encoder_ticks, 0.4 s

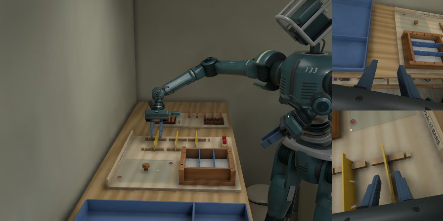R joints 82 78 -107 68 -42 56 -83, 476 -505 67, 37 47 -80, 78 -62 0, 28. L joints 42 58 -30 119 -101 66 -3, 489 185 240, 50 -57 -65, -75 -66 0, 40. Torso joints 492. Base. Camera 1451 1065 702, -53 -80 -27, -83 55 -2
2984,2934,832,2820,1572,2681,1104,28,2528,2706,1708,3407,897,2796,2017,40,492,0,0,2048

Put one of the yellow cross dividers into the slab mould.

2942,2916,833,2794,1607,2660,1064,28,2528,2706,1708,3407,897,2796,2018,40,492,0,0,2048
